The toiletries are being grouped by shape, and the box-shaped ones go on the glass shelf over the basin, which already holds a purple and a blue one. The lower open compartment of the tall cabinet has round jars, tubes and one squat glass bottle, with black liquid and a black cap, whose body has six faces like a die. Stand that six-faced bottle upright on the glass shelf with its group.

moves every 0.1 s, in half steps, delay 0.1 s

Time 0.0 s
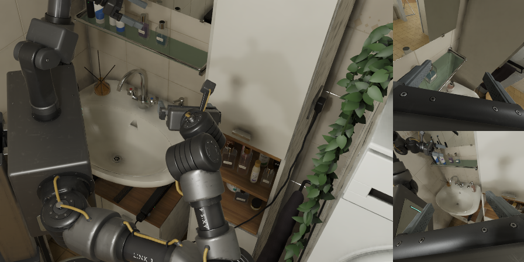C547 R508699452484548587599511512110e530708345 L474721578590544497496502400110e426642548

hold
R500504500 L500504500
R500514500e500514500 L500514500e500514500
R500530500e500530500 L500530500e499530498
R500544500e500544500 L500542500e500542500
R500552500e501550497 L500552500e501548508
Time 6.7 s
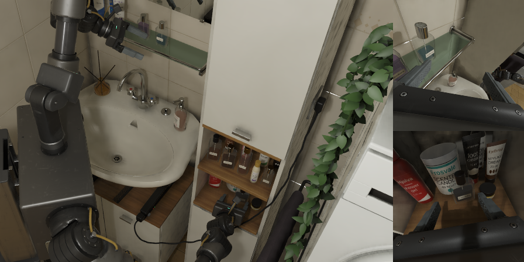C547 R568870504536542584592498462080e515826393 L474752578590545497496502400110e426673547

R524504538504490500500
R518498529503486503500
R513496521502484504500
R507496512502488504500
hold
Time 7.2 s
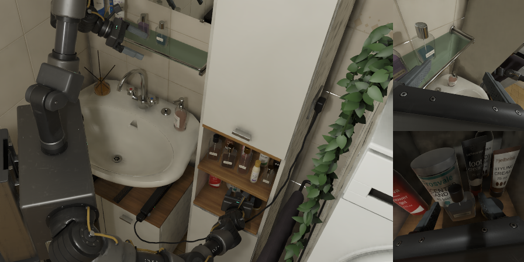C547 R574871512526539588596499472080e518819406 L474752578590545497496502400110e426673547

hold
R501500497500500500460
R501500497500500500460
R500500500500500500460
R500500500500500500460
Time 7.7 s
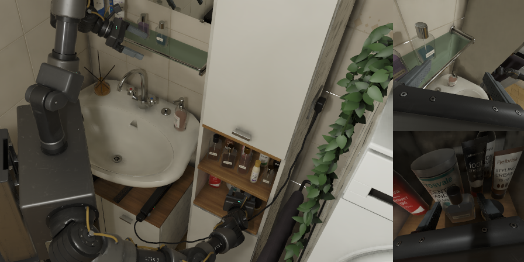C547 R574871512525539589596500473060e519819406 L474752578590544497496502400110e426673547

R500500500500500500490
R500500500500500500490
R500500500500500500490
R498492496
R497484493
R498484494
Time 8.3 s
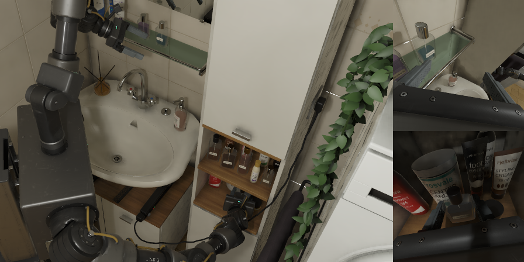C547 R574870512525539589596500473057e519819404 L474752579590545497496501400110e426673547

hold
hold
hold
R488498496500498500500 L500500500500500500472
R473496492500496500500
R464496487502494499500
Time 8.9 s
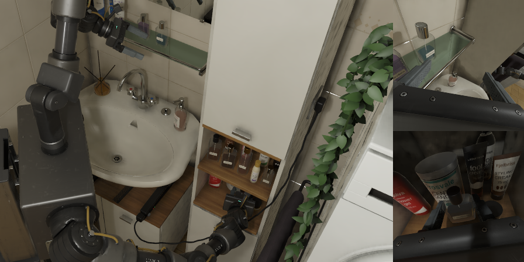C547 R572869511524539589597500474058e519820401 L474752579589545497496501400109e426673547

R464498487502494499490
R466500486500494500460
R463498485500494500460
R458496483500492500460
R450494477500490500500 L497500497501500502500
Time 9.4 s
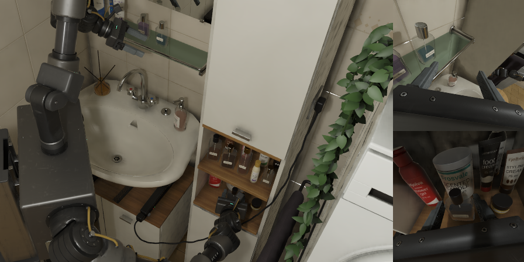C547 R563868507520539590598500479060e518823392 L474752579590545497496501400082e426673547

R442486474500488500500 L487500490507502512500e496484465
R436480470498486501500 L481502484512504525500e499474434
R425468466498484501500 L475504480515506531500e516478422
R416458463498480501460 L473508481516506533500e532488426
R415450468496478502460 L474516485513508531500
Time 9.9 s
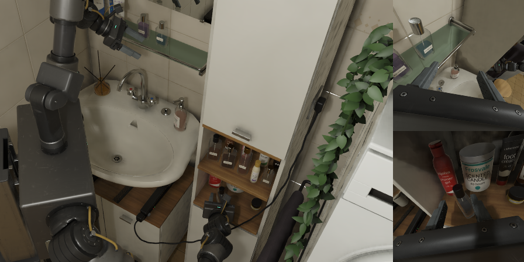C547 R546863500509540591600500490035e517823377 L470753575581559499492509401082e429669533

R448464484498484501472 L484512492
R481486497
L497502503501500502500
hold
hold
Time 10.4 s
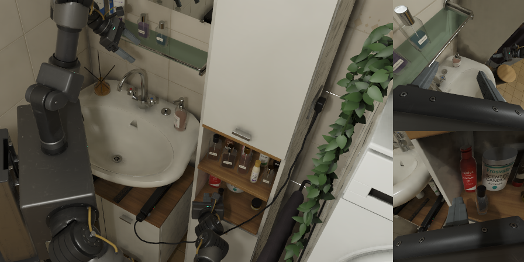C547 R536857497501541591600500499000e518821373 L467755574573568500488513402082e432669529

R511504495498502501540
R526510494497504499540
R541518494496504500540
R547526494494506500540
R547530498492506501530
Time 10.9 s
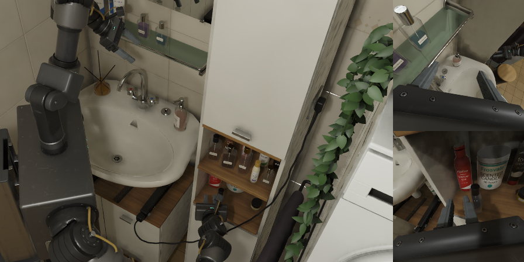C547 R543859495503543590600500497035e519820375 L467755574573568500488513402082e432669529

R542534507491506499500
R531534522491504499500
R517534532492504501500
R509528537
R504522535
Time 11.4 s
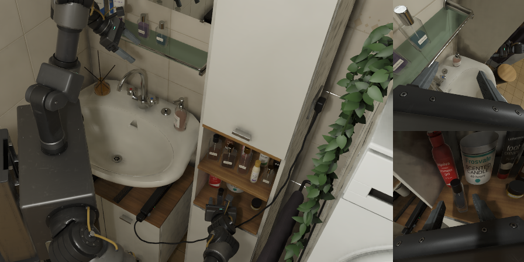C547 R551868500506549587600501493058e521819385 L467755574573568500488513402082e432669529

R502518532
R502516525
R501510513
hold
R500500500
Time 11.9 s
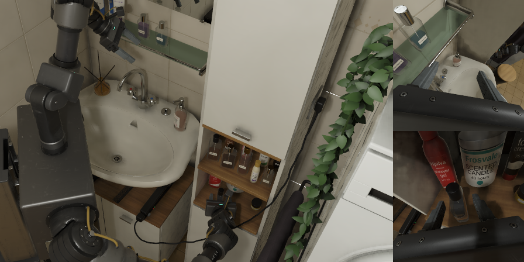C547 R551872506506550587600500493058e520820392 L467755574573568500488513402082e432669529

R500500500500500500460
R500500500500500500460
R500500500500500500460
R500498500500500500460
R499498498500500500464
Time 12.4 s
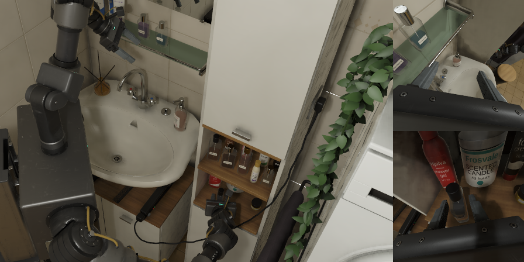C547 R551872506506550587600500493029e520820392 L467755574573568500488513402082e432669529

hold
R499494498
R500488494
R501486491
R500490494
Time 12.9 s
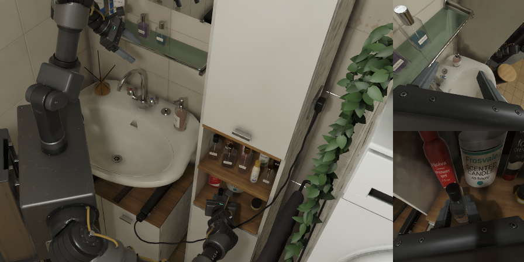C547 R551871505506550586600500493027e521820390 L467755574573568500488513402082e432669529

hold
hold
hold
R487484490500496500500 L500500500500500500476
R476468478500494500500
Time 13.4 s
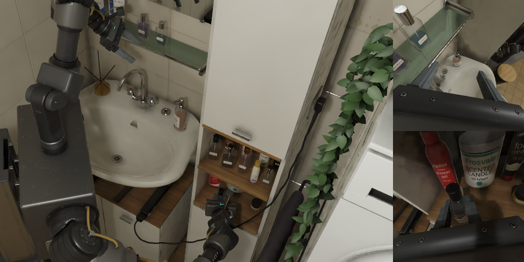C547 R550869505505550587600500494027e521819389 L467755574573568500488513402081e432669529

R464452465500492500500
R453444459500490500500
R442432454500488500500
R432424456498488501500 L497504499500502500500
R425418466499488503500 L493524494496508506500
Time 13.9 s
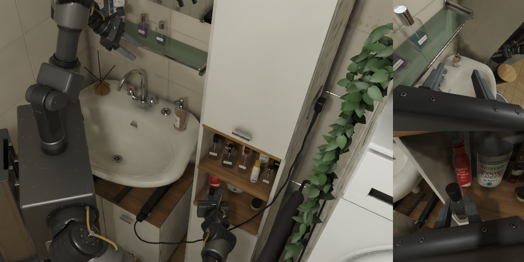C547 R537854494498551586600500502027e523815373 L467755574573568500487513402058e432669529

R423416480501486502500 L490546487492518512500
R421414498503486503500 L491560482488526513500
R423412517505486502500 L492562480486528508500
R423412534504484500500 L492556475485530500500
R428414545502482499500 L493544473484530493500
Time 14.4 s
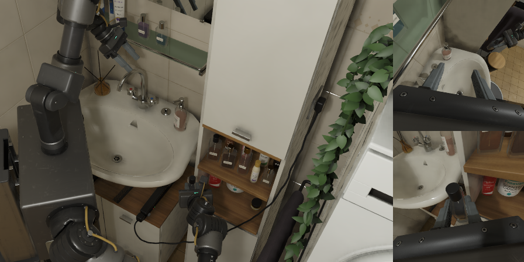C547 R518832494488549586599501514027e528808373 L465769569566572478466501406058e435674545

R431414552500482500500 L499534470485528489500
R438414554499482498500 L505526470485528489500
R442412554499482498500 L510518466487530488500e489528557
R445410555497482499500 L514512466488530487500
R447410556497484499500 L520506464491530489500
